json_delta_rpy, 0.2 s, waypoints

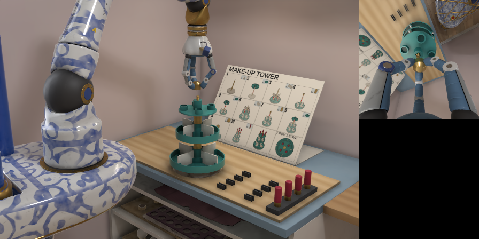R 525 103 292, 0 1 -100, -61 79 1, 23, tips 0 -19 146, 17 10 146, -18 10 146. Camera -367 -973 626, 58 76 -31, 79 -61 0

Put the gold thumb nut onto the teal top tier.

{"arm": {"position": {"x": 1.3, "y": -3.3, "z": -9.3}, "rotation": {"roll": -0.1, "pitch": -0.2, "yaw": 0.9}, "grip": 0.06, "thumb": {"thumb_x": 0.0, "thumb_y": 8.2, "thumb_z": -3.3}, "index": {"index_x": -12.0, "index_y": -6.9, "index_z": -6.0}, "middle": {"middle_x": 10.0, "middle_y": -7.0, "middle_z": -5.0}}}
